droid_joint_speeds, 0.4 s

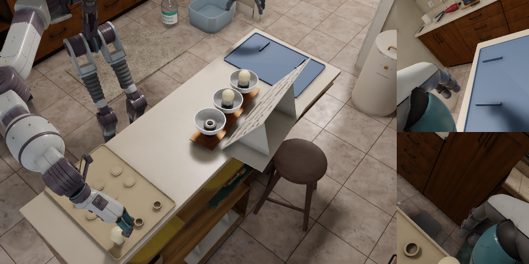R joints 100 43 -74 49 93 -57 -24, 962 -437 136, -1 1 -100, 91 42 0, 68, tips 21 14 153, 34 102 155, 9 102 155. L joints 119 119 -95 137 55 -77 66, 382 612 195, 0 0 -100, -71 -71 0, 119, tips 22 22 148, 30 -138 149, 6 -138 150. Torso joints 491. Camera 1558 -551 1267, -50 38 -78, 60 80 0

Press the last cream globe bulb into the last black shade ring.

[0.00, -0.02, 0.02, -0.07, 0.02, 0.00, -0.05, 0.43, 0.000, 0.000, 0.000, 0.000, 0.000, 0.000, 0.000, 0.000, 0.000, 0.00, 0.00, 0.00, 0.00, 0.00, 0.00, 0.00, 0.00, 0.000, 0.000, 0.000, 0.000, 0.000, 0.000, 0.000, 0.000, 0.000, 0.000]
